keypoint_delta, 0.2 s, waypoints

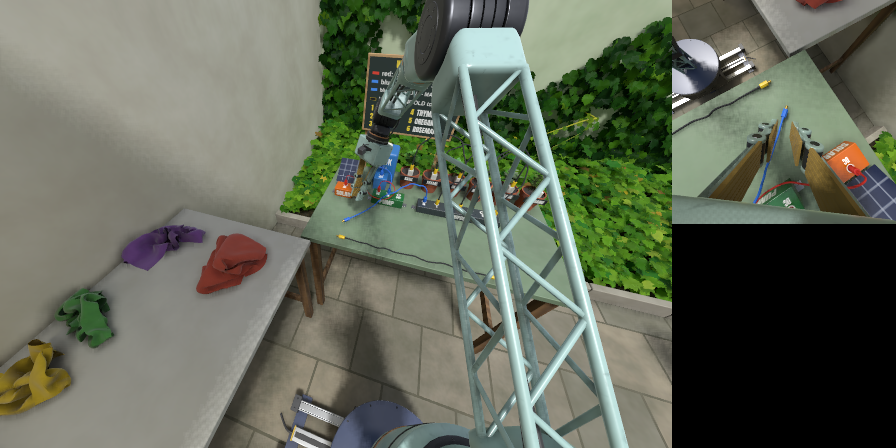R 96 635 786, -26 95 -17, -55 0 83, 26. Base. Camera 782, 0 73 69, 100 0 0

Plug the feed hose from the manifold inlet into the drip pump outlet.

R507569495453481484461481488 B500499500
